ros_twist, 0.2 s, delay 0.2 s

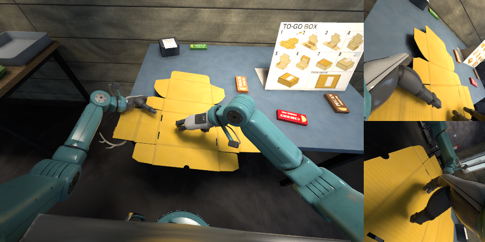R 459 -18 848, 34 4 -94, -1 100 3, 80, tips 15 -1 124, 21 94 126, 4 95 125. L 567 141 848, -18 -96 -22, -87 5 50, 96, tips 15 12 123, 21 -106 124, 4 -106 125. Base. Head 4 54. Camera 152 5 1325, 59 4 -81, 7 -100 0

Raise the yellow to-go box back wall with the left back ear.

right_twist: {linear: {x: 0.047, y: 0.001, z: -0.089}, angular: {x: 0.00, y: 0.00, z: 0.00}}
right_gripper: {position: 0.080}
right_thumb: {thumb_x: 0.000, thumb_y: 0.000, thumb_z: 0.000}
right_index: {index_x: 0.000, index_y: 0.000, index_z: 0.000}
right_middle: {middle_x: 0.000, middle_y: 0.000, middle_z: 0.000}
left_twist: {linear: {x: 0.000, y: 0.000, z: 0.000}, angular: {x: 0.00, y: 0.00, z: 0.00}}
left_gripper: {position: 0.096}
left_thumb: {thumb_x: 0.000, thumb_y: 0.000, thumb_z: 0.000}
left_index: {index_x: 0.000, index_y: 0.000, index_z: 0.000}
left_middle: {middle_x: 0.000, middle_y: 0.000, middle_z: 0.000}
cmd_vel: {linear: {x: 0.000, y: 0.000}, angular: {z: 0.00}}
head: {pan: 0.00, tilt: 0.00}
